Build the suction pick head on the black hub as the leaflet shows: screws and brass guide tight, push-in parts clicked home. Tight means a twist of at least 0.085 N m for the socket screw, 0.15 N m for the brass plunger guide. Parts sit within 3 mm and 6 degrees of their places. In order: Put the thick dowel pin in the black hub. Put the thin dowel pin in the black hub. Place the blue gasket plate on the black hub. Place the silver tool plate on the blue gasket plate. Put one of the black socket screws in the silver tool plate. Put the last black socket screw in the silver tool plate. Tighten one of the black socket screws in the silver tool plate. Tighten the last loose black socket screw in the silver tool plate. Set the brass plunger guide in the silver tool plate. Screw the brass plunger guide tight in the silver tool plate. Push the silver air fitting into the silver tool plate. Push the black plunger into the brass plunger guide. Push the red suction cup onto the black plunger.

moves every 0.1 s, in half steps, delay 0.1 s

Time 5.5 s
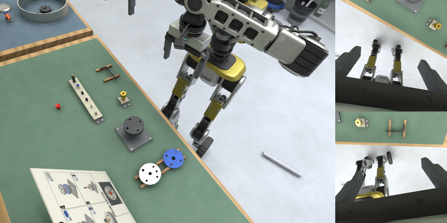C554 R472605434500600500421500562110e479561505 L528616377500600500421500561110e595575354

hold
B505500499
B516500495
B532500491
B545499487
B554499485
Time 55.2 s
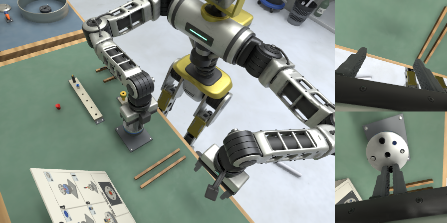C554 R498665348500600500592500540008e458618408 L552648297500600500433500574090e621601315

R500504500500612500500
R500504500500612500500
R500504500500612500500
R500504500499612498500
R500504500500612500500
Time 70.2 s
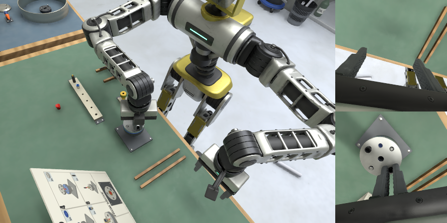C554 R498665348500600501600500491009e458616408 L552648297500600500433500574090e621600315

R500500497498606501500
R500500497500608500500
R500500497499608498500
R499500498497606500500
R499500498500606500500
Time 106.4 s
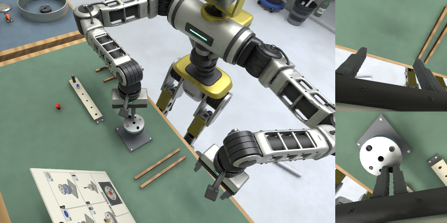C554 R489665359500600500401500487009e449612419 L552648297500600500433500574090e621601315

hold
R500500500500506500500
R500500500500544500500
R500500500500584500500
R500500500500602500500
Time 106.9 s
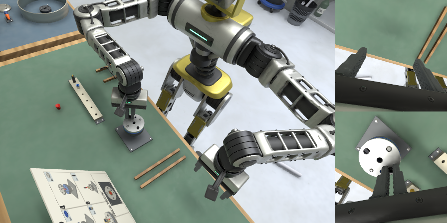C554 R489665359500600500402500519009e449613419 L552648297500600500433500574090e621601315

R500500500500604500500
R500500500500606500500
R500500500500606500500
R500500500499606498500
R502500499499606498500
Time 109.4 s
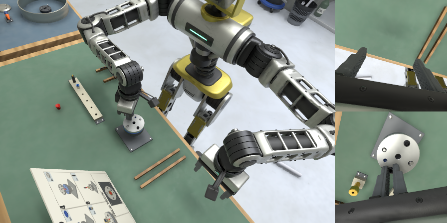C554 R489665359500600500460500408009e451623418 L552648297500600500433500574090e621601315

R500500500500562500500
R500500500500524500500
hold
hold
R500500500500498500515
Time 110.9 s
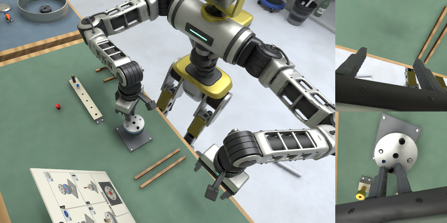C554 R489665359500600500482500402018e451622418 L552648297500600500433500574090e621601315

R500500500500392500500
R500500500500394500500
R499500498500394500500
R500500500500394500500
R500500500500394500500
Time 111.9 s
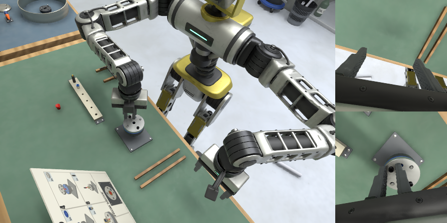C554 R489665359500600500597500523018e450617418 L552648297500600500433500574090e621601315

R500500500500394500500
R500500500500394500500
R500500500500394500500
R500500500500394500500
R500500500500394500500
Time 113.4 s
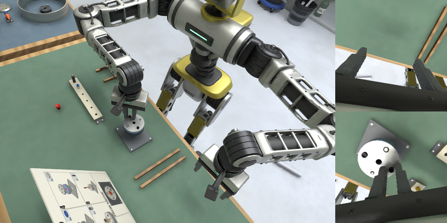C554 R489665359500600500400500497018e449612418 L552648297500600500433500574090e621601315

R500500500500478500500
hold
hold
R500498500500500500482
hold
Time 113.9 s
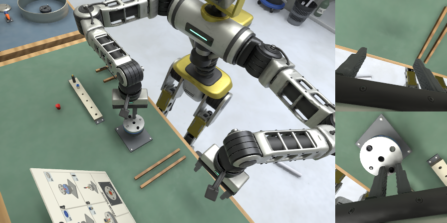C554 R489665359500600500401500487013e449612418 L552648297500600500433500574090e621601315

hold
R500500500
R500500500500508500500
R500500500500544500500
R500500500500584500500
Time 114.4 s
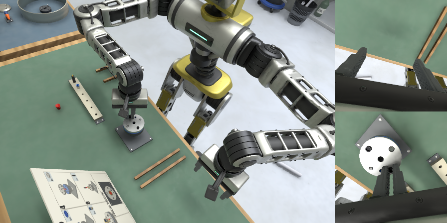C554 R489665359500600500400500500008e449612418 L552648297500600500433500574090e621601315

R500500500499602498500
R500500500499606498500
R500500500500606500500
R500500500500606500500
R500500500500606500500
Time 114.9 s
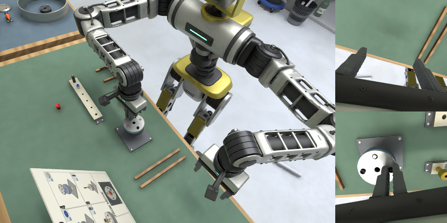C554 R489665359500600500444500583008e449614418 L552648297500600500433500574090e621601315

R502500499499606498500
R502500499499606498500
R502500499499606498500
R502500499500606500500
R502500499500606500500
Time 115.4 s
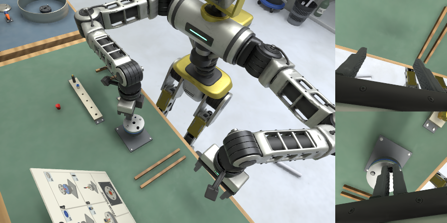C554 R489665359500600500538500592008e449615418 L552648297500600500433500574090e621601315

R502500499499606498500
R502500499499606498500
R502500499500606500500
R502500499500604500500
R500500497498604501500
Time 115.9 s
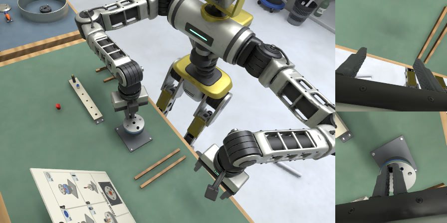C554 R489665359500600501598500520008e450617418 L552648297500600500433500574090e621601315

R500500497497606500500
R500500497499606498500
R500500497500606500500
R500500497500606500500
R499500498498606501500
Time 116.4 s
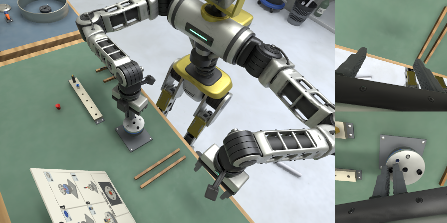C554 R489666359500600501571500429008e450619418 L552648297500600500433500574090e621601315

R499500498498606501500
R499500498500606500500
R499500498499606498500
R499500498500606500500
R499500498500606500500
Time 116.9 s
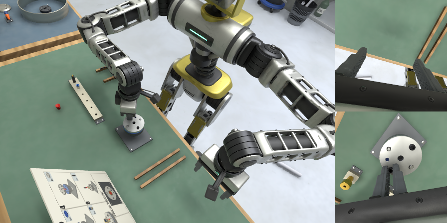C554 R489666359500600500480500402008e451622418 L552648297500600500433500574090e621601315

R500500500500600500500
R500500500500562500500
R500500500500522500500
hold
hold
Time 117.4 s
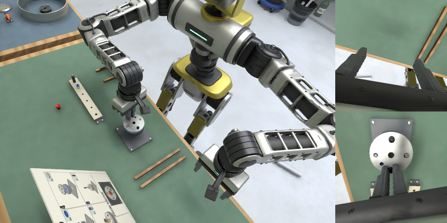C554 R489666359500600500437500422008e451624418 L552648297500600500433500574090e621601315

R500500500500500500514
R500500500500500500510
hold
hold
R500500500500492500500
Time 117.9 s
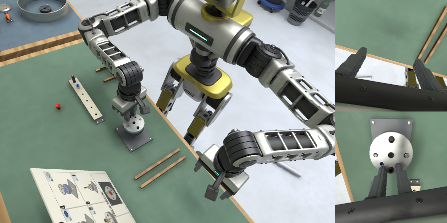C554 R489666359500600500437500422018e451624418 L552648297500600500433500574090e621601315

R500500500500456500500
R500500500500418500500
R500500500498398501500
R500500500498394501500
R500500500500394500500
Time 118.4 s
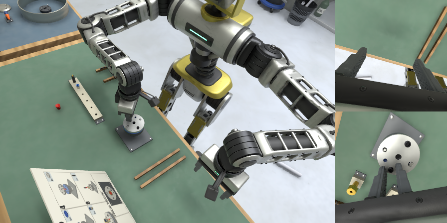C554 R489666359500600500503500400018e450621419 L552648297500600500433500574090e621601315

R500500500501394502500
R500500500501394502500
R500500500500394500500
R500500500500394500500
R500500500500394500500
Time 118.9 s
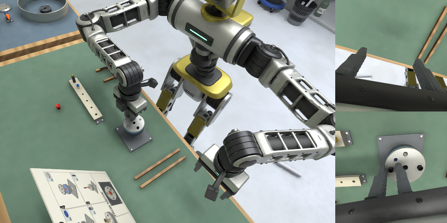C554 R489666359500600500585500447018e450619418 L552648297500600500433500574090e621601315

R500500500500394500500
R500500500500394500500
R500498500500394500500
R500498500500394500500
R500500500500394500500
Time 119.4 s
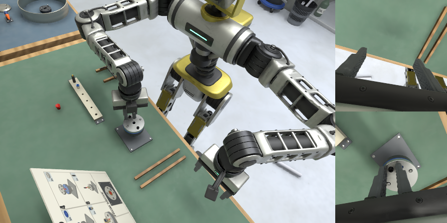C554 R489665359500600500591500542018e449616418 L552648297500600500433500574090e621601315

R500500500500394500500
R500500500500394500500
R500500500500394500500
R500500500500394500500
R500500500500394500500
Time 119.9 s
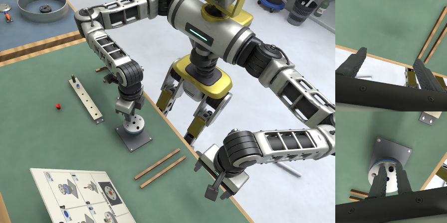C554 R489665359500600500515500599018e449615419 L552648297500600500433500574090e621601315

R500500500500394500500
R500500500501394502500
R500500500501394502500
R500500500500394500500
R500500500500394500500
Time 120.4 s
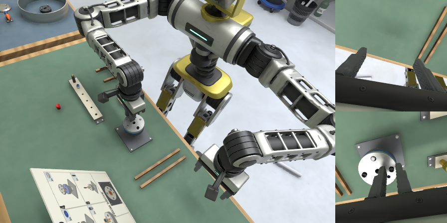C554 R490665359500600500426500567018e449613418 L552648297500600500433500574090e621601315

R500500500500394500500
R500500500500394500500
R499500498500402500500
R500500500500438500500
R500500500
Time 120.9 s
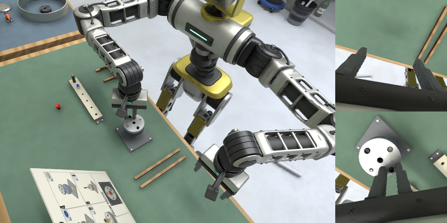C554 R489666359500600500401500488018e449612418 L552648297500600500433500574090e621601315

hold
R500500500500500500500
hold
R500500500500500500482
hold
hold
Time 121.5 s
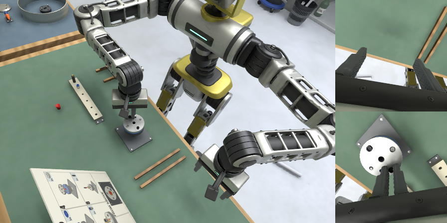C554 R489666359500600500401500486009e449612419 L552648297500600500433500574090e621601315

hold
R500500500500508500500
R500500500500544500500
R500500500500582500500
R500500500500602500500
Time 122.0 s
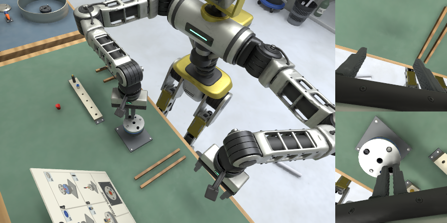C554 R489666359500600500402500518009e449613419 L552648297500600500433500574090e621601315

R500500500500606500500
R500500500500606500500
R500500500500606500500
R502500499500606500500
R502500499499606498500
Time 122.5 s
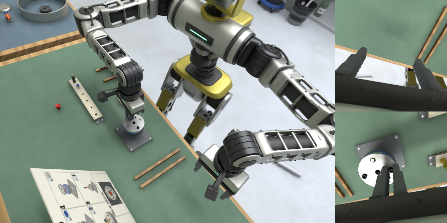C554 R489666359500600500461499592009e449614418 L552648297500600500433500574090e621601315

R502500499499606498500
R502500499500606500500
R502500499500606500500
R502500499499606498500
R502500499497606500500
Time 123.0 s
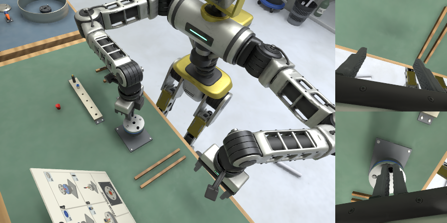C554 R489666359500600501555499583009e449616419 L552648297500600500433500574090e621601315

R502500499498606501500
R502500499500606500500
R502500499499606498500
R500500497499606498500
R500500497500606500500
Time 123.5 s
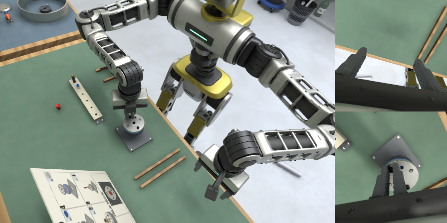C554 R489666359500600500600500500009e450618419 L552648297500600500433500574090e621601315

R500500497500606500500
R500500497498606501500
R500500497498606501500
R499500498499606498500
R499500498499606498500
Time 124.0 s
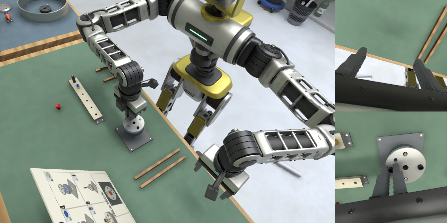C554 R489666359500600500555500417009e450620419 L552648297500600500433500574090e621601315

R499500498500606500500
R499500498500606500500
R499500498500606500500
R499500498500606500500
R499500498500598500500
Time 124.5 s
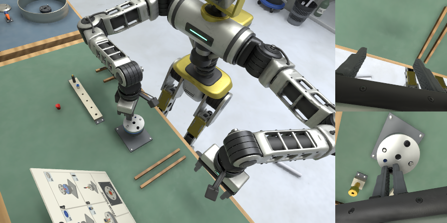C554 R489666359501600500461500408009e451623419 L552648297500600500433500574090e621601315

R500500500500562500500
R500500500500524500500
hold
hold
R500500500500498500514
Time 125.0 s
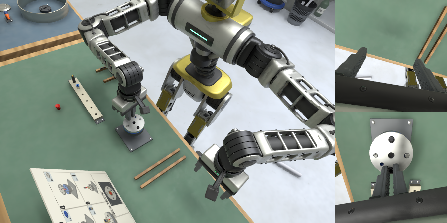C554 R489666359500600500437500423009e451624419 L552648297500600500433500574090e621601315

R500500500500498500509
R500500500500492500500
R500500500500456500500
R500500500501418502500
R500500500501398502500
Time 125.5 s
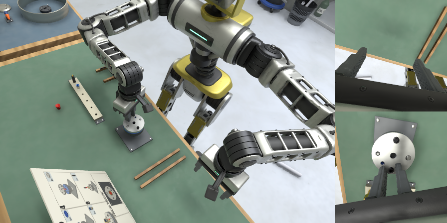C554 R489666359500600500464500407018e451623418 L552648297500600500433500574090e621601315

R500500500500394500500
R500500500500394500500
R500500500500394500500
R500500500500394500500
R500500500500394500500
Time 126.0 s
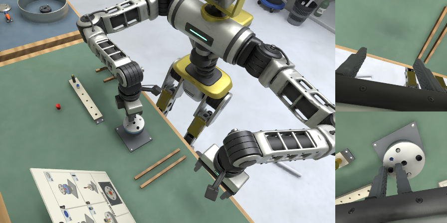C554 R489666359500600500566500425018e450620418 L552648297500600500433500574090e621601315

R500500500500394500500
R500500500500394500500
R500500500500394500500
R500500500500394500500
R500500500500394500500
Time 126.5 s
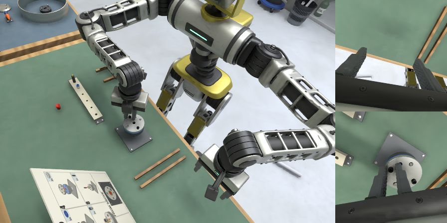C554 R489666359500600500600500504018e450617418 L552648297500600500433500574090e621601315

R500500500500394500500
R500500500500394500500
R500500500500394500500
R500498500500394500500
R500498500500394500500
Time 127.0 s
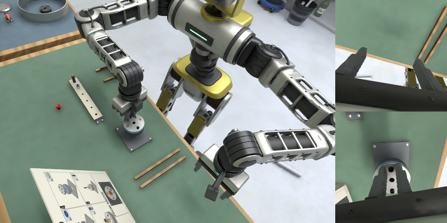C554 R490666359500600500552500586018e449615418 L552648297500600500433500574090e621601315

R500500500500394500500
R500502500500394500500
R498500501500394500500
R498500501500394500500
R500500500500394500500
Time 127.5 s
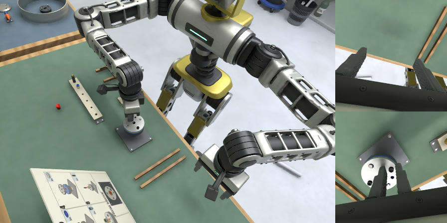C554 R489666359500600500448500586018e449614419 L552648297500600500433500574090e621601315

R502500499501394502500
R502500499501394502500
R500500500500394500500
R500500500500394500500
R498500501500402500500
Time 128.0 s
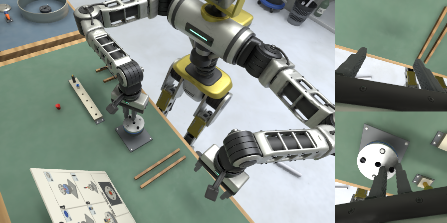C554 R489666359500600500401500514018e449613418 L552648297500600500433500574090e621601315

R500500500500438500500
hold
R500500500500496500500
hold
hold
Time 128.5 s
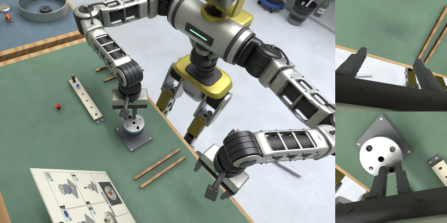C554 R489666359500600500401500486018e449612419 L552648297500600500433500574090e621601315

R500500500500502500482
hold
hold
hold
R500500500500506500500
R500500500500542500500
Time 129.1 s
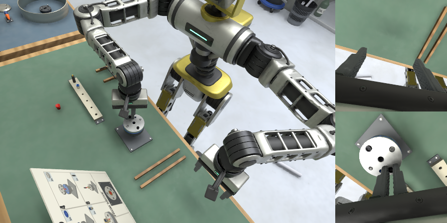C554 R489666359500600500401500487009e449612419 L552648297500600500433500574090e621601315

R500500500500582500500
R500500500500602500500
R500500500500604500500
R500500500500606500500
R500500500500606500500
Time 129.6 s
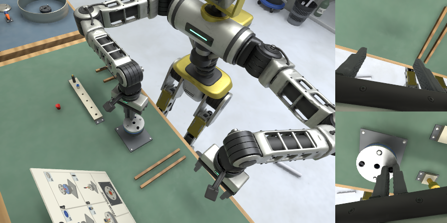C554 R489666359500600500421500562009e449613418 L552648297500600500433500574090e621601315

R502500499499606498500
R502498499499604498500
R502498499500604500500
R502498499500606500500
R502498499499606498500
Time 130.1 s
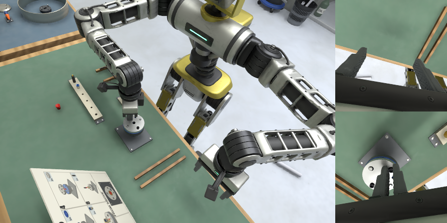C554 R489666359500600501507499600009e449615418 L552648297500600500433500574090e621601315

R502498499499604498500
R502498499498604501500
R502498499498606501500
R502498499499606498500
R502498499499606498500
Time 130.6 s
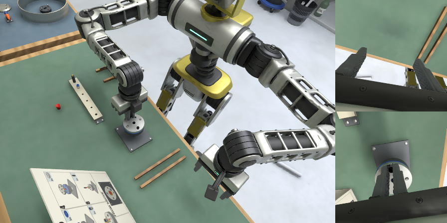C554 R489666359500600500587500549009e450617419 L552648297500600500433500574090e621601315

R502498499500604500500
R502498499500604500500
R502498499499606498500
R502498499499606498500
R500498500500606500500
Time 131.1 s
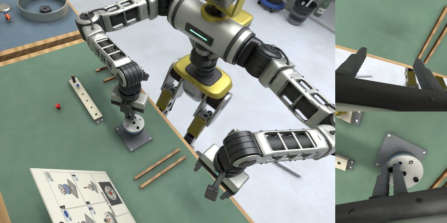C554 R489666359500600500589500455009e450619419 L552648297500600500433500574090e621601315

R500498500500602500500
R500500500500588500500
R502500499500572500500
R502500499500562500500
R502500499500556500500
